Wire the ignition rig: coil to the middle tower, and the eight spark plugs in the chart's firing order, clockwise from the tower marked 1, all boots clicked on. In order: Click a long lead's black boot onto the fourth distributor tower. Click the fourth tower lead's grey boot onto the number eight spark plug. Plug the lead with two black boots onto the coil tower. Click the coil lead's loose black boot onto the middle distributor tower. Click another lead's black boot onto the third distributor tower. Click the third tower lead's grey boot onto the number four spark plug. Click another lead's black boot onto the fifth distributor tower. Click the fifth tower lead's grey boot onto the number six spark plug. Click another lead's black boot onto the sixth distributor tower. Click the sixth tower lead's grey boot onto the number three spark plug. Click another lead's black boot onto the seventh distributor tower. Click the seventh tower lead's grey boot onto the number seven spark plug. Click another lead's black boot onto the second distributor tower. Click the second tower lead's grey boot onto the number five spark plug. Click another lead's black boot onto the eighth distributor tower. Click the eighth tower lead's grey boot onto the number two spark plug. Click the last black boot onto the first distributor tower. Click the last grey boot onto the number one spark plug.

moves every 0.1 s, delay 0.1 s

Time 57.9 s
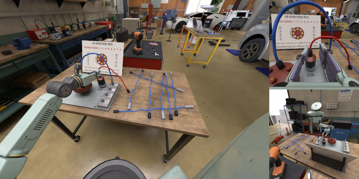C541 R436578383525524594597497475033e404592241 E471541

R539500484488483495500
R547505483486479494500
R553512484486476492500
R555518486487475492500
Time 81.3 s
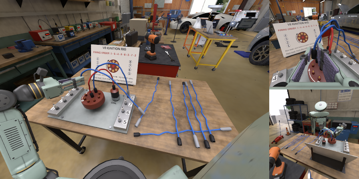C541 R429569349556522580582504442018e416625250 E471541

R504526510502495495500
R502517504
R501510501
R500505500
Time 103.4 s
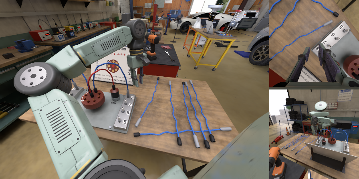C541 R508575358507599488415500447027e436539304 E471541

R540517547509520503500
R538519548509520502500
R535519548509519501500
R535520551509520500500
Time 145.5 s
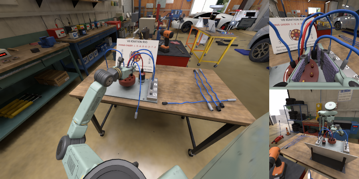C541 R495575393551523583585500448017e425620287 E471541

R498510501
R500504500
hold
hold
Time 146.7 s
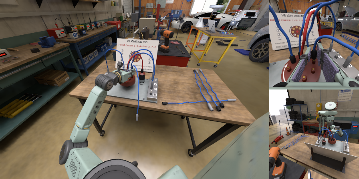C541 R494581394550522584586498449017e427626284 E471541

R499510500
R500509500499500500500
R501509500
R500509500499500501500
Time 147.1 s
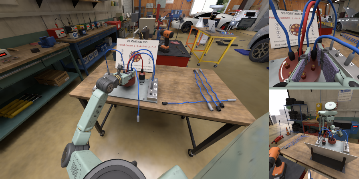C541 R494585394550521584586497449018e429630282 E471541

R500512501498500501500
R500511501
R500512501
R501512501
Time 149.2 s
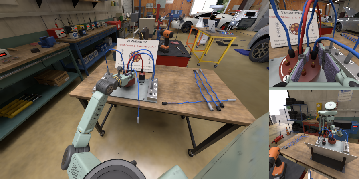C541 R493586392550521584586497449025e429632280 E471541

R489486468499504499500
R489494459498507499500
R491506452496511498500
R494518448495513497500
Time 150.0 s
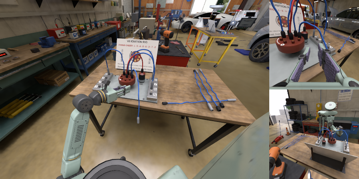C541 R486592356571524566570488429025e432643254 E471541

R505550463494517500500
R506554471494516500500
R507557479494516501500
R508556486495516502500e525512497
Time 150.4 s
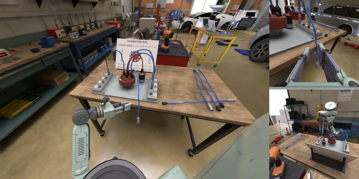C541 R488613340584527547552482416025e448656244 E471541

R509553493495514502500
R508542497496511502500
R505529499497508502500
R503516500
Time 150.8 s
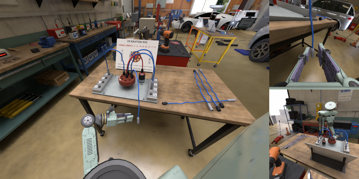C541 R492635336591530527535478409025e457661243 E471541

R502507500499501501500
hold
hold
hold
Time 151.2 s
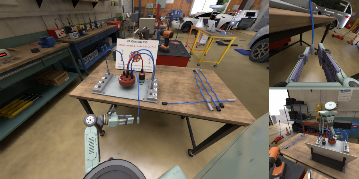C541 R492640336592531524532476408025e457661243 E471541

R505503502500501501508
R511507504
R518512506500500501500
R522515507500500502500
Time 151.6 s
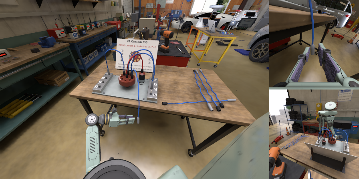C541 R495641337592532523531477408029e458661244 E471541

R521515506
R516512505
R509507503
R505504501
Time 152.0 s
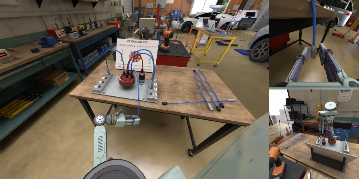C541 R503647340591534523531477408033e464663245 E471541

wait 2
R500500500
hold
R500500500500500500467
hold
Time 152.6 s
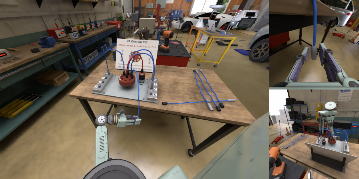C541 R505648340591534523531477408033e465663245 E471541

hold
hold
hold
hold
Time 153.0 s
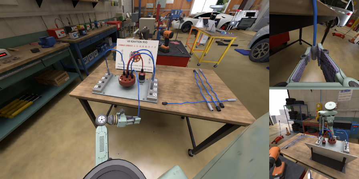C541 R505648340591534523531477408017e465663245 E471541

hold
hold
R500499500
R499495497e502501501
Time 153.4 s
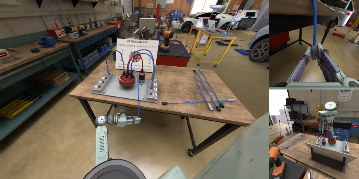C541 R505648340591534523531477408016e465663245 E471541

R499489494e501500500
R498480491e496499499
R497475488e492497499
R498478489e493498499
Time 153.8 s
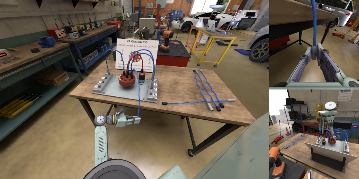C541 R504643338591534523532477408016e464663244 E471541

R499485492e496498500
R500493496
R500498499
hold
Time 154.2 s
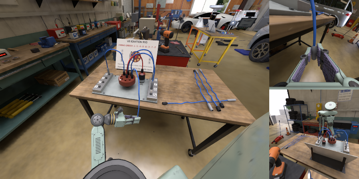C541 R503636334591534523532477408016e462663244 E471541

hold
R495494501
R490487501501499500500
R483477502501498500500
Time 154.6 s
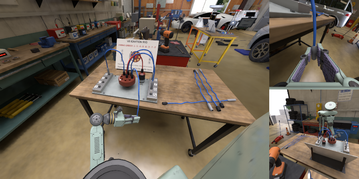C541 R502634334591534523531477408016e461662244 E471541

R475467505502496499500
R469460510502496499500
R466458515503496498500
R465458520503495498500
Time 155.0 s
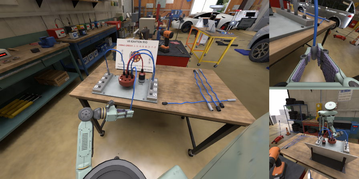C541 R491619337590534528536480409016e446655247 E471541

R465459525503494499500
R466461530503494499500
R467464534503494499500
R468467539503494499500
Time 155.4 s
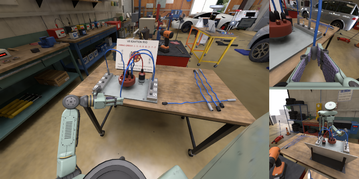C541 R475601349588532536542483411016e429640255 E471541

R469470541503494499500
R470472543503494499500
R470474546504494500500
R471477548504494501500
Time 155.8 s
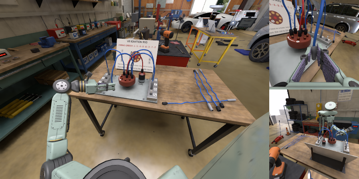C541 R462588367585529543548486414016e419626267 E471541

R472479549503493501500
R472480551503493501500
R472482552504493501500
R473487552504493502500
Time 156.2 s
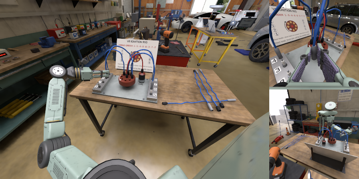C541 R449578389581528551555491417016e416611280 E471541

R474493550504494503500
R477501544503494502500
R482509535503495502500
R488516524502496502500
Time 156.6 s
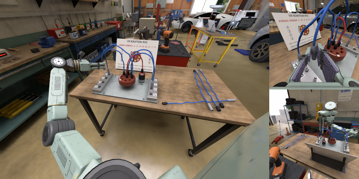C541 R439575408577527558561497420016e420597294 E471541

R493520513
R496517505
R499512501500499500500
R500506500
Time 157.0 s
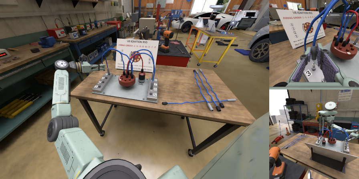C541 R437582413575527560563499422016e422597298 E471541

hold
hold
hold
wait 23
R500504500
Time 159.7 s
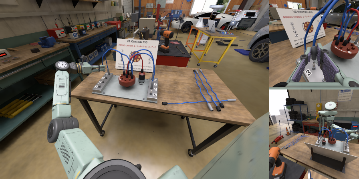C541 R437583413575528560563499422016e422598298 E471541

R500507500
R500509500
R500510500500500501500
R501510501
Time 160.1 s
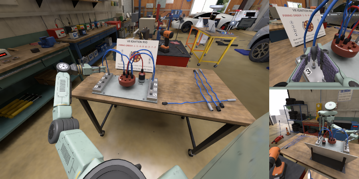C541 R437586413575528560563499422016e422599297 E471541

R501510501
R501511500499500501500
R500511500
R500511500
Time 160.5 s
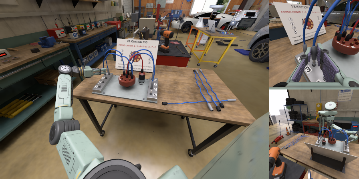C541 R437591414574529560563500422016e423601297 E471541

R501512501499500500500
R501512501
R501515501499500501500
R501513501
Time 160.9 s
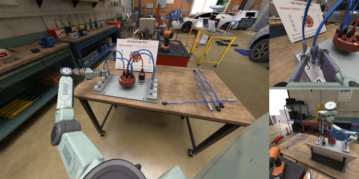C541 R437595414574529560563499422016e423603297 E471541

R501514501
hold
hold
R500505501499500500500
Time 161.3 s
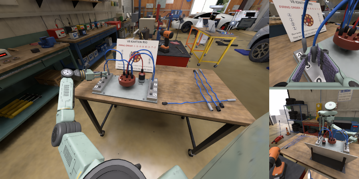C541 R437597414574529560563500422016e423605296 E471541

R500502500
R500499500500500499500
R500497500
R500496500501500499500
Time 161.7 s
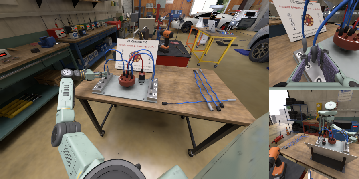C541 R437597413575529560563499422016e423605296 E471541

hold
hold
R500499500500500500500
hold
hold
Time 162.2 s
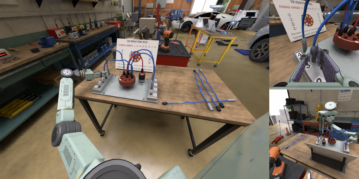C541 R437597413575529560563499422016e423605296 E471541

hold
R500500500500500500516
hold
hold
R500501500
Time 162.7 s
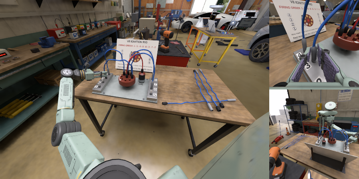C541 R437597414575529560563499422024e423604296 E471541

hold
hold
R499499499
R497497498501500499500
R494493495
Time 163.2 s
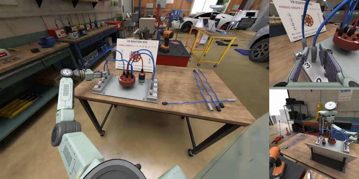C541 R437597413575529560563499422032e423604296 E471541

R490489492
R489483488499499501500
R492477482498498502500
R501473477497498504500
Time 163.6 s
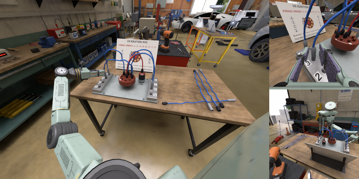C541 R433591409574529561564499423032e421603294 E471541

R514473472495497506500
R527478471494496507500
R537483471493495508500
R545486470491495509500
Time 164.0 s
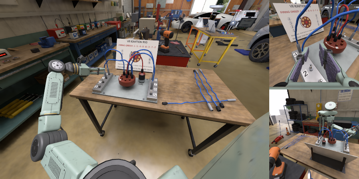C541 R441580397567541562568500427032e415602284 E471541

R548490471491495508500
R546493474492496507500
R542495478493497506500
R534496482494497505500e498486502
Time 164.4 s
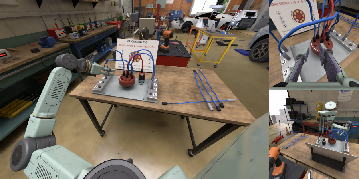C541 R461576385556556561574500433032e410596276 E471541

R525497488496498503500e500488505
R515498494497499501500
R506499497
hold
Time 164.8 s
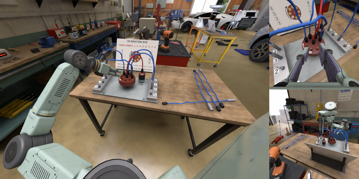C541 R471574380551562559576499435032e409590277 E471541

hold
hold
B499499500
B494493500
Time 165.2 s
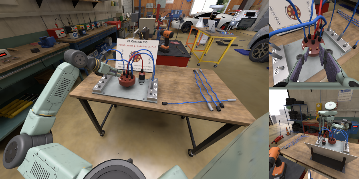C541 R471574380552562559576499435032e409590277 E471541

R500500500 B487485500
B480476499
B475470499
B471465499
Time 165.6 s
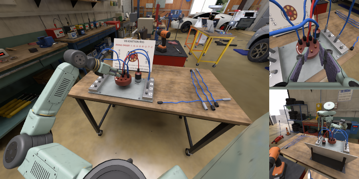C541 R471574380552562559576498435032e407590277 E471541

B471465499
B472467499
B475470499
B480476500
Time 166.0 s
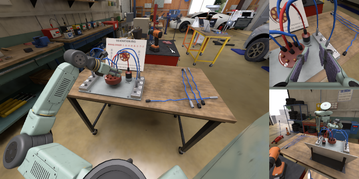C541 R471574380552562559576499435032e407590277 E471541

B487484500
B493493500
hold
hold
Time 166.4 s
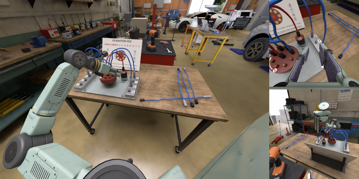C541 R471574380551562559576499435032e409590277 E471541

hold
hold
hold
hold
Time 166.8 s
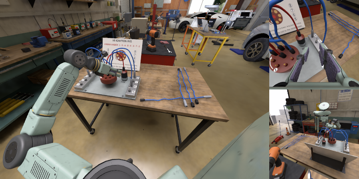C541 R471574380552562559576499435032e409590277 E471541

R507501498499499501500
R515501496497498503500
R528502492495497505500
R539504489492496506500
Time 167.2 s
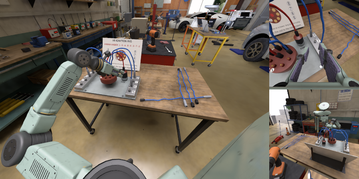C541 R476575379548565558578499437032e409588278 E471541

R548506486490495507500
R553507485489494508500
R555509484489494509500
R555510484488494508500
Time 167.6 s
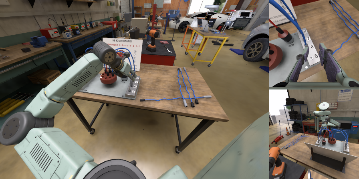C541 R498578373536578551583499444032e413573287 E471541

R556511484488494508500
R555512485488494508500e542468541
R555512484487494507500
R555512484487494506500
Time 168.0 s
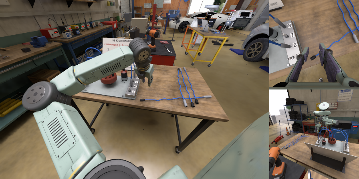C541 R522583366521590538588499452032e428556304 E471541

R556512484488494506500
R555512485488494506500
R556513484487494506500
R556513484487494506500
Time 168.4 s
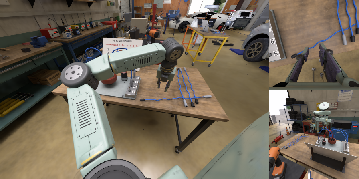C541 R547588360509597521592500461032e452546320 E471541

R557512484487493505500
R555512485487493504500e563507516
R555512484487494504500e563512512
R555513484487494504500
